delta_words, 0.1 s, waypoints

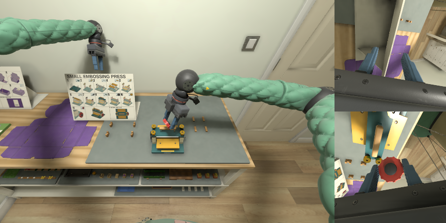R 9 457 384, -32 93 -18, 50 0 -87, 49. L -416 369 740, 0 87 -50, -1 -50 -87, 50. Base. Camera 673, 0 71 71, 100 0 0

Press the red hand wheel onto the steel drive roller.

R right 70 up 10 away 10 tipnear 5 cw 17 tipleft 13 close 12 L left 1 down 1 B500500500
